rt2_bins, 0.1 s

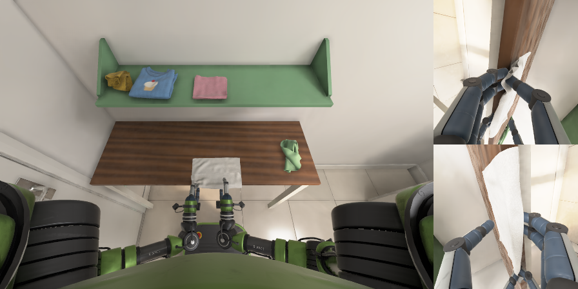R 356 -36 812, 92 5 -40, -40 7 -91, 37, tips 0 -28 145, 12 27 146, -12 26 147. L 344 109 806, 88 -6 -47, 47 7 88, 0, tips 0 7 146, 12 -4 146, -12 -3 146. Base. Camera 99 1 1616, 52 0 -85, 0 -100 0

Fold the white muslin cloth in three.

0 128 124 129 128 129 128 180 128 128 128 128 128 128 128 128 128 128 128 128 128 128 128 255 128 128 128 128 128 128 128 128 128 128 128 128
